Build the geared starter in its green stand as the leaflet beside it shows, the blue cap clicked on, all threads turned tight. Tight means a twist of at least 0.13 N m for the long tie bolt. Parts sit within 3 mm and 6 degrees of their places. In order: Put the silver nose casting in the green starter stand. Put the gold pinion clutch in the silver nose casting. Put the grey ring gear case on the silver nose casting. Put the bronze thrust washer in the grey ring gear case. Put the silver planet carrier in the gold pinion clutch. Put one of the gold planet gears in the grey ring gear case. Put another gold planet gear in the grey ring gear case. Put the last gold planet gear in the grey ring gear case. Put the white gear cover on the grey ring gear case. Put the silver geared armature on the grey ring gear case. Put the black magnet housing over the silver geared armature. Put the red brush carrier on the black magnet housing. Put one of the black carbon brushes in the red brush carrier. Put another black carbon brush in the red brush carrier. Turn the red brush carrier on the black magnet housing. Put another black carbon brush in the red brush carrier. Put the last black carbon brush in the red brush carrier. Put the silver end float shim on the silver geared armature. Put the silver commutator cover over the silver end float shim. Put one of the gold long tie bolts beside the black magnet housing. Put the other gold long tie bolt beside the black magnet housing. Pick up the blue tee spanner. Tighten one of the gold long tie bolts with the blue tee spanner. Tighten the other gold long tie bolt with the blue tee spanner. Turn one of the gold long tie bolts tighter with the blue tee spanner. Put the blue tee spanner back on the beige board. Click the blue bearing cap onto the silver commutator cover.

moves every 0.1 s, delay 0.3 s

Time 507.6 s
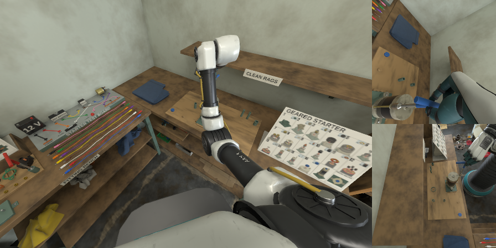C550 R532584392532592523454495589002t516533624i517555626m507545563r490543556l478542551e528601314 E485550

R499499498500497500500
R499500498500495500500
R500501498500494500500
R499500498501494500500
R499499498
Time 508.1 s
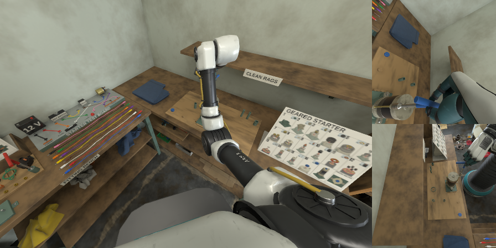C550 R532584392532592522453495588002t516533624i517555626m507545563r490543556l478542551e528601314 E485550

hold
hold
hold
Rt500504499i500495499
R499498498t501500500i500499500
Rt500498500i500502500
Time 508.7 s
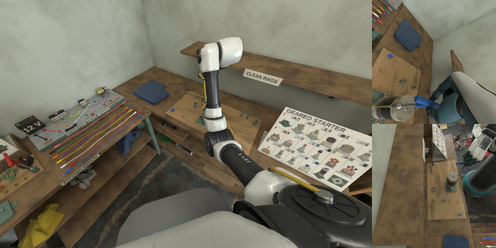C550 R532585392531592525447495585002t516533624i517555626m507545563r490543556l478542551e531603314 E485550

Rt500496500i500504499
Rt500490500i499514499m500500502r500499502l500499502
Rt500482500i499521499m500498506r500496503l500499504
Rt500489500i499517500m500499504r500499505l500499503
Rt499495500i499508500m500499507r500499503l501499505
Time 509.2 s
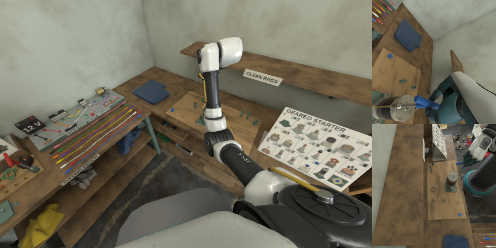C550 R532585392531592525447494585007t516530625i517558626m507545563r490543556l478541551e531603314 E485550

Rm500500506r500501505l501499504
Rm500500505l501499503
Rm500500503r500501503l500500502
Rr500500502l500500501
R500498499497505502500
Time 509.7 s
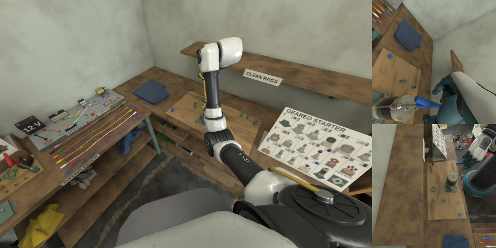C550 R532585392531592525447495585028t515517625i515576626m507544572r490541563l479539558e531603314 E485550

R502497500491514507500
R502496501489522512500r500499501
R502496501491525516500
R502497500494525518500
R502497499496525519500
R502498499498526520500
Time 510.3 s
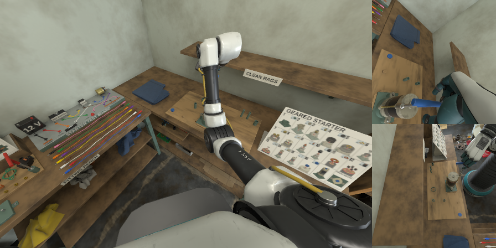C550 R532585392523597509466499594028t515517625i515576626m507544574r490541566l479539559e530597317 E485550

R502498498500526520500
R502499498502525519500
R501499498504525518500
R501499497505525517500
R501499497506525515500
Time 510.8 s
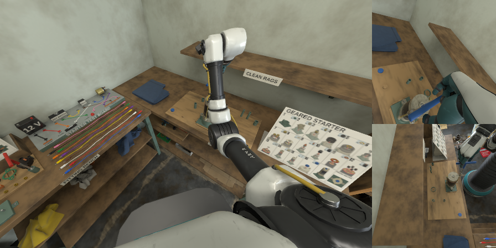C550 R532585392491600501510500599028t515517625i515576626m507544574r490540566l479539559e535598317 E485550

R500498497506525513500
R499498497506526510500
R499498497504521507500t503501500
R499498498502511503500
R499498498t505501499
